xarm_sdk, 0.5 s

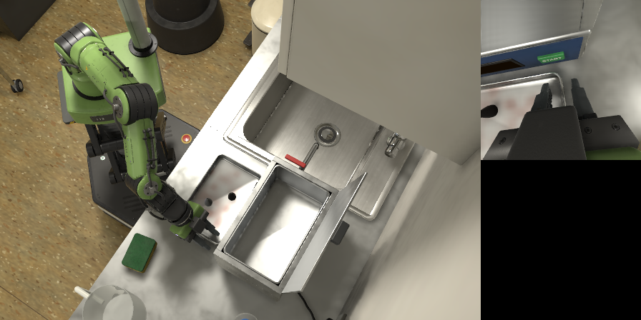R 554 219 928, 41 40 -82, 70 -71 0, 36. Camera 888 270 2314, -36 6 -93, 23 97 -3
arm.set_servo_cartesian([554.5, 219.1, 928.5, -179.9, -34.9, 44.6])
arm.set_gripper_position(322)

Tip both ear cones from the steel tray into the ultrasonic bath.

arm.set_servo_cartesian([554.7, 219.4, 928.1, -179.9, -35.0, 44.7])
arm.set_gripper_position(0)
